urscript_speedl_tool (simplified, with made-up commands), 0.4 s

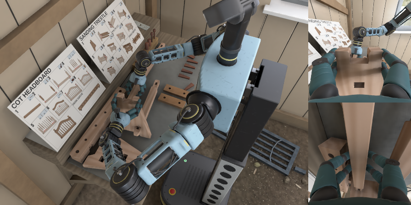R -113 1122 917, -26 94 -21, 94 19 -29, 30, tips 18 -23 130, 19 23 131, -19 21 130, -19 -25 130. L -122 948 724, 27 3 96, 96 1 -27, 94, tips 18 53 132, 19 -56 133, -19 -61 132, -19 58 132. Base. Camera 1201, 0 80 60, 100 0 0

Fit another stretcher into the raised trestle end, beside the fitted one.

right: speedl(in_tool([0.001, -0.001, 0.001, 0.00, 0.00, 0.00]), a=5)
right: rq_move(222)
right: set_thumb([0.000, 0.000, 0.000])
right: set_index([0.000, 0.000, 0.000])
right: set_middle([0.000, 0.000, 0.000])
right: set_ring([0.000, 0.000, 0.000])
left: speedl(in_tool([0.000, 0.000, -0.001, 0.00, 0.00, 0.00]), a=5)
left: rq_move(75)
left: set_thumb([0.000, 0.000, 0.000])
left: set_index([0.000, 0.000, 0.000])
left: set_middle([0.000, 0.000, 0.000])
left: set_ring([0.000, 0.000, 0.000])
set_base([0.000, 0.000, 0.000])
